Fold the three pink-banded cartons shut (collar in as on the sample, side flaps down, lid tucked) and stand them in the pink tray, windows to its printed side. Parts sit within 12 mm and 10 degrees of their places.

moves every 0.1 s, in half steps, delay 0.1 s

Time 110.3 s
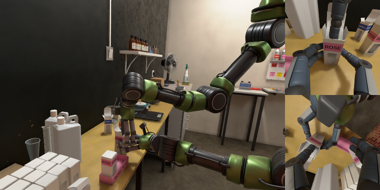C512 R487582407500600500532500405090t500445645i512553647m488553647e573539418 L482595420408526530532501595036t500527645i512474647m488474647e597565336

hold
R501492501
R498484507t500501500
R491478514
R485480522
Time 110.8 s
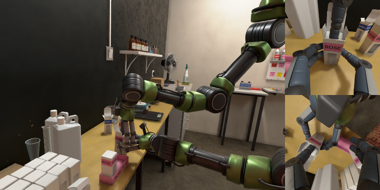C512 R486582407500600500532500405090t500445645i512553647m488553647e573540418 L482595420408526530532501595036t500527645i512474647m488474647e597565336

R485488522
R491500517
R498506510
R504510502
R510510499
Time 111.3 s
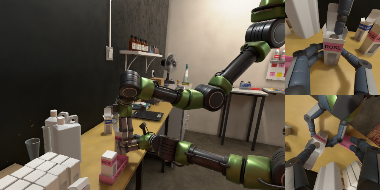C512 R484581410500600500532500405090t500446645i512553647m488553647e571538419 L482595420408526530532501595036t500527645i512474647m488474647e597565336

R511510497
R511510497
R509510497
hold
R504500499
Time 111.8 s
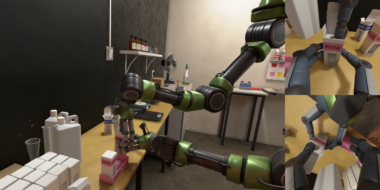C512 R485583410500600500532500405090t500446645i512553647m488553647e573540419 L482595420408526530532501595036t500527645i512474647m488474647e597565336

R500474500
R499450501
R503442511
R509452521
R512470522
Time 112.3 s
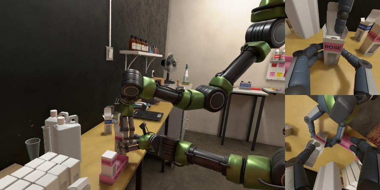C512 R485578410500600500532500405090t500446645i512553647m488553647e572539419 L482595420408526530532501595036t500527645i512474647m488474647e597565336

hold
hold
hold
hold
R505506514500504500500
R508514526500508500500
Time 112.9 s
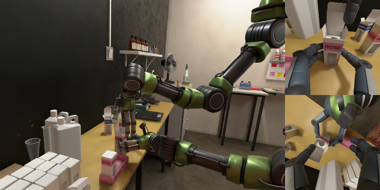C512 R486575412500600500532500405090t500446645i512553647m488553647e572540420 L482595420408526530532501595036t500527645i512474647m488474647e597565336

R504522518
R497526497
R492526480
R491524470
R494516476
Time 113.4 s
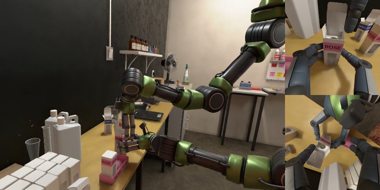C512 R486579413500600500529500404090t500446645i512553647m488553647e573540421 L482595420408526530532501595036t500527645i512474647m488474647e597565336

R496506482t500505500i500496500m500496500
R495484483499504501500t500513500i500488500m500488500
R492466477499508501500i500488500m500488500
R485460470500512500500t500501500i500499500m500499500
R480466464500512500500t500505500i500496500m500496500
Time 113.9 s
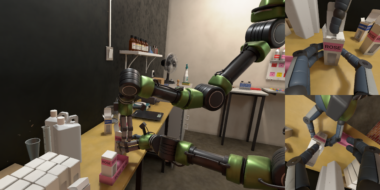C512 R484578409500600500527500404068t500457645i512542647m488543647e571538419 L482595420408526530532501595036t500527645i512474647m488474647e597565336

R478486463t500504500
R481504468t500505500i500495500m500495500
R492518488i500498500m500498500
R504524513t500506500i500496500m500496500
R512524530500496500500t500502500i500499500m500499500
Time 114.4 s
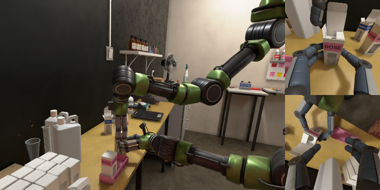C512 R481577403500600500522500403062t500461645i512540647m488540647e565531415 L482595420408526530532501595036t500527645i512474647m488474647e597565336

R517522536500492500500t500499500i500499500m500499500
R518516530500482500500
R517506517500472500500
R512484489500462500500
R505468465500458500500
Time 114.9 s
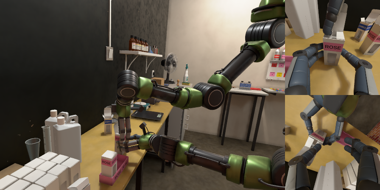C512 R483580408500600500532500405060t500461645i512538647m488538647e569536418 L482595420408526530532501595036t500527645i512474647m488474647e597565336

R502466462500466500500
R501476475
hold
hold
hold
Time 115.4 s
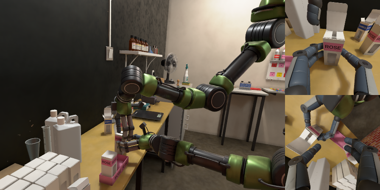C512 R483576403500600500548500412060t500461645i512538647m488538647e571537416 L482595420408526530532501595036t500527645i512474647m488474647e597565336

R476496501499484501500t500504500i500496500m500496500
R449496507499468501500t500512500i500488500m500488500
R427504531499454501500t500512500i500488500m500488500
R425512560500450500500t500512500i500488500m500488500
R452514586500448503500t500503499i500498499m500498499
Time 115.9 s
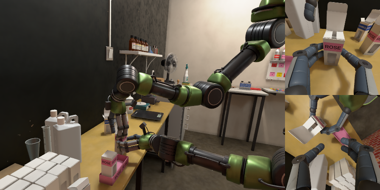C512 R476576405500600500562500421039t500472646i512528647m488528647e568535417 L482595420408526530532501595036t500527645i512474647m488474647e597565336

R487510597500448503500t500505499i500496499m500496499
R522496584500448503500t500505500i500495500m500495500
R544480561500448503500t500504501i500496501m500496501
R550472532501450501500t500504501i500496501m500496501
R552472511500452500500t500501500i500499500m500499500
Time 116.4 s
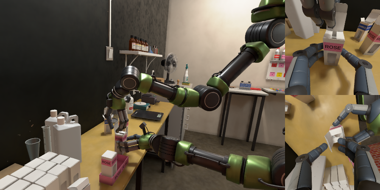C512 R475576420499600500585500447025t500479646i512521647m488521647e571540426 L482595420408526530532501595036t500527645i512474647m488474647e597565336

R548484498500464500500t500506498i500495498m500495498
R544496491t500501500i500499500m500499500
R536506488t500504499i500497499m500497499
R526510492t500504499i500497499m500497499
R514508495t500501500i500498500m500498500
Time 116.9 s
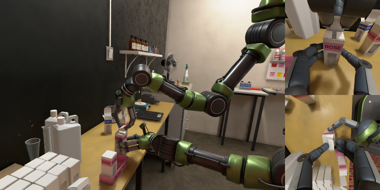C512 R483574420499600500593501464017t500483645i512518646m488518646e580547429 L482595420408526530532501595036t500527645i512474647m488474647e597565336

R504506499
R499506501t500503499i500498500m500498500
R494506503t500499500i500501500m500501500
R493506504503500506500t500502500i500498500m500498500
R493504504505500511500t500498502i500499501m500499501
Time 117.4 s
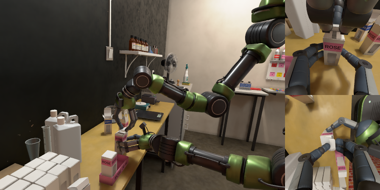C512 R483576419499600500593500464014t500485644i512516646m488516646e581548429 L482595420408526530532501595036t500527645i512474647m488474647e597565336

R494506503508500520500t500501500i500499500m500499500
R496506504508500523500t500503499i500497499m500497499
R499508501508500523500i500496499m500496499
R501508501507500519500
R503506500m500499500
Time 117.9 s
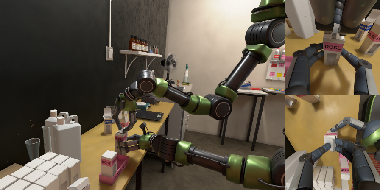C512 R482578420487599505593514465009t500488644i512513646m488513646e585551429 L482595420408526530532501595036t500527645i512474647m488474647e597565336

R503504500t500499500
Rt500498501i500501500
Rm500501500
Rt500498501
hold
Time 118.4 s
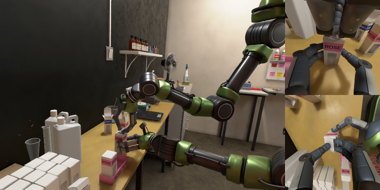C512 R482578420484598506592517465010t500486645i512513646m488513646e588552429 L482595420408526530532501595036t500527645i512474647m488474647e597565336

hold
Rt500498501i500501501m500501501
hold
R503500500501500501500t500499500
R504504499
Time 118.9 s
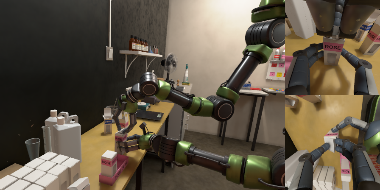C512 R482578420484598506592517465013t500484646i512515647m488515647e588552429 L482595420408526530532501595036t500527645i512474647m488474647e597565336

R506504497501500504500
hold
hold
R503500500
R503500500500500500500
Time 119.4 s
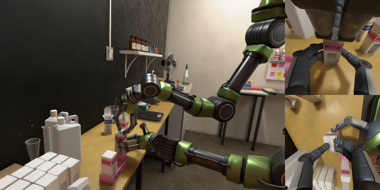C512 R482579420482598507592519465014t500484645i512515647m488515647e589553429 L482595420408526530532501595036t500527645i512474647m488474647e597565336

hold
R504500499501500501500
R506502500501500504500
R506504500
R503502500501500501500
